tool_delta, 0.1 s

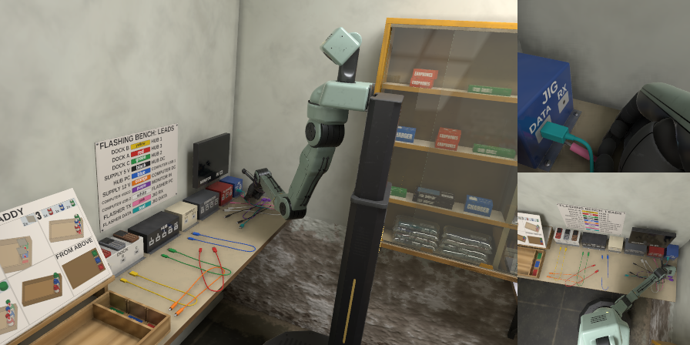R -4 819 1995, -47 87 17, 44 7 89, 0, tips 23 45 127, 26 60 129, 8 53 78, -13 50 71. Base. Camera 817, 2 31 95, 100 -7 0

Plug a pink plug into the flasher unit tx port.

R502504498500500500500t500508498i501493496m500501498r500501498
